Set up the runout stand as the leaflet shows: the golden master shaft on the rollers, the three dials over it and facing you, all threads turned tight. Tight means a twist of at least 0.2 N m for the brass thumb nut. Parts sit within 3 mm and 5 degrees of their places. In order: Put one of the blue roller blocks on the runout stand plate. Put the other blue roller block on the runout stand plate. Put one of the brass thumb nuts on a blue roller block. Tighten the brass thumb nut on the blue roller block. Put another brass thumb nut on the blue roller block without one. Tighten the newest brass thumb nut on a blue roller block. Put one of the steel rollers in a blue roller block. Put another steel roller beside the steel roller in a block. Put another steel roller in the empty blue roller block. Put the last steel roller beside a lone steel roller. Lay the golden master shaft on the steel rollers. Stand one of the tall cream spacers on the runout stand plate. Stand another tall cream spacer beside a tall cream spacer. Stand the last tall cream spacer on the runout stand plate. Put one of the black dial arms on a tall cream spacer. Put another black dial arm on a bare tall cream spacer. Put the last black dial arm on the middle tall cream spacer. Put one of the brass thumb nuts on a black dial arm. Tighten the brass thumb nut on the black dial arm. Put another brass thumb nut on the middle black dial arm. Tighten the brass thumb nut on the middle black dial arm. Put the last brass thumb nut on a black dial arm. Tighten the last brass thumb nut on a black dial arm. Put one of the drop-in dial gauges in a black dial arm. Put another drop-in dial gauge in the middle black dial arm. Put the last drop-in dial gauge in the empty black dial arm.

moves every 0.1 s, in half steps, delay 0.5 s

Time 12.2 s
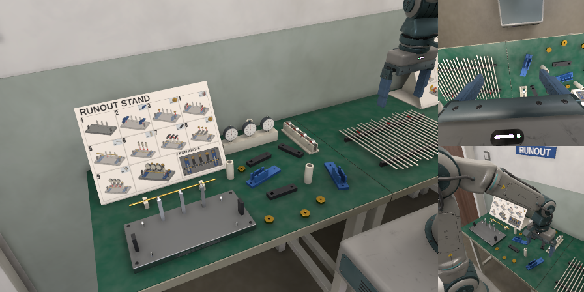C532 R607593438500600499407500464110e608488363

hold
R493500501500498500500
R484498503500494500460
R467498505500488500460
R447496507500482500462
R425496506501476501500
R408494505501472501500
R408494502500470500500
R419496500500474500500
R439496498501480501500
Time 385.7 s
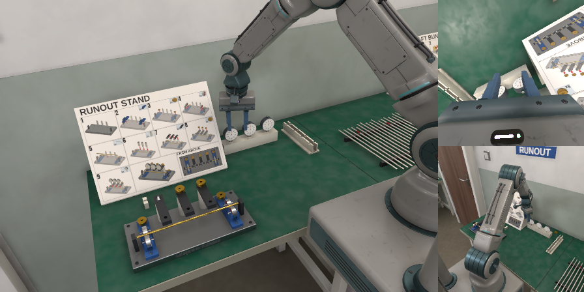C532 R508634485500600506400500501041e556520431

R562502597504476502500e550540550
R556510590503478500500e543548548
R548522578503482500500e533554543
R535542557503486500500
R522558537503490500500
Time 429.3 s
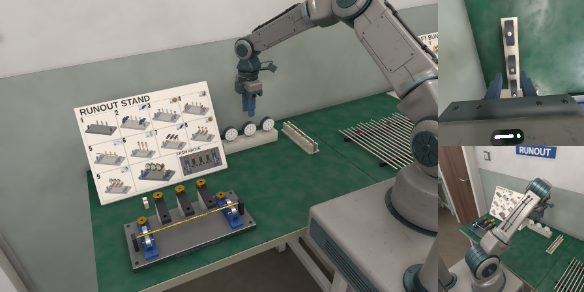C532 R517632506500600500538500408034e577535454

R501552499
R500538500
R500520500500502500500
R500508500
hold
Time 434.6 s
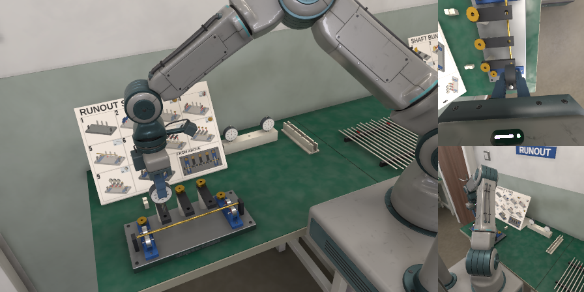C532 R457622394500600500538500408017e534522409

R500502503500502497500
R500506503
R499510501500502497500
R500510500
R500510500
R500510500
R501510499
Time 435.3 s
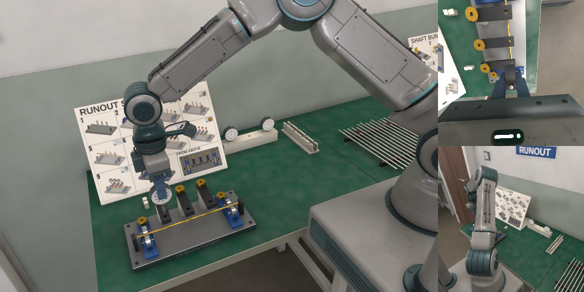C532 R456624394501600500537500407017e533524409

R501510499
R500510500
R500510500
R500510500
R503510500
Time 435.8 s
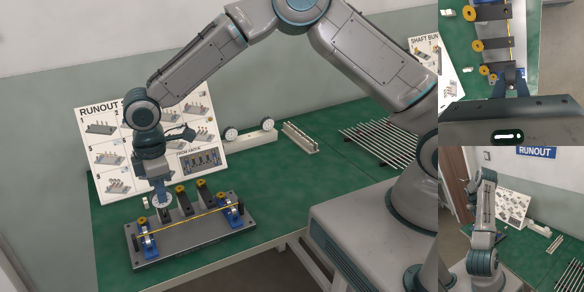C532 R456626394502600500537500407017e532525409

R503510500
R501510501
R500512500
R500512500
R501510501
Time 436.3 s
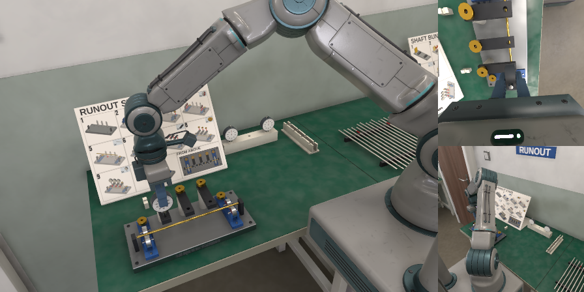C532 R456629394501600500537500407017e531526409

R501506501
R501504501
hold
hold
R501500499500500500510
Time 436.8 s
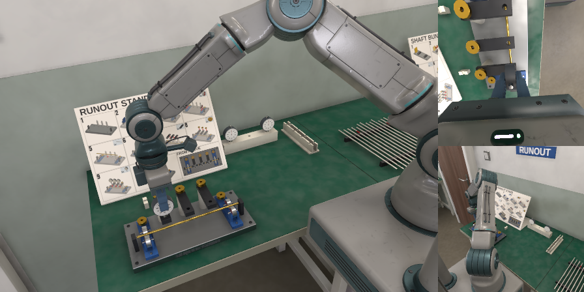C532 R456633394502600500537500407017e529528409

hold
hold
hold
R500492500
R500482500
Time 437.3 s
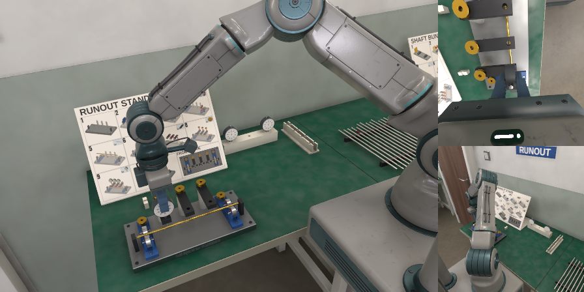C532 R456634394501600500537500407027e529528409

R501464501
R503450503
R505442512
R511440525500500500508
R521452551
R530466573
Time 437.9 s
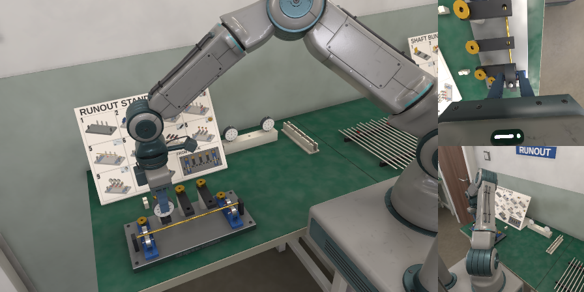C532 R456631394501600500537500407027e531526409

R539482591
R544492603e544492549
R545494607
R546496609
R545496607
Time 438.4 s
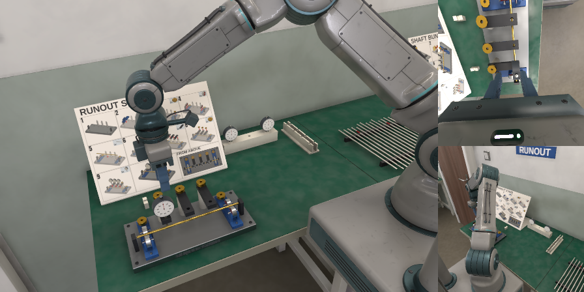C532 R460617402501600500537500407035e539519412

R545496607
R545496607
R545498607
R545496607
R545496607
